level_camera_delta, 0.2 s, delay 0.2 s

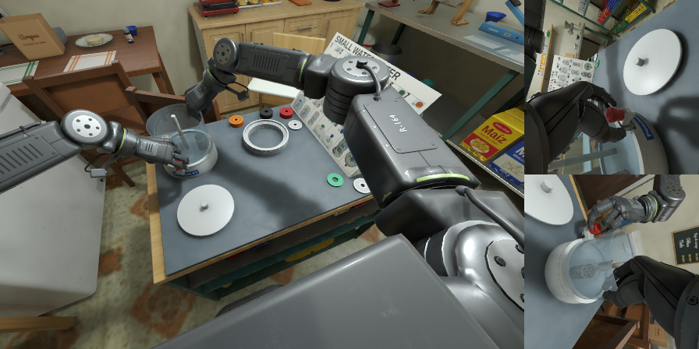R -187 375 495, -25 90 34, -80 0 -60, 0, tips 12 33 104, 21 43 105, 4 44 105, -8 36 47, -18 35 43. L -246 423 346, 6 91 42, -99 1 13, 39, tips 12 -14 104, 20 -65 105, 5 -65 105, -8 -34 55, -18 -33 50. Base. Head -22 54. Camera 533, 0 81 59, 100 0 0

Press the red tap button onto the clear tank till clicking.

R500500499t500524488i497490495m501489493r500500500l500500500 L502496500500500501488t500493500i500506500m500506500r500500500l500500499 B500500500
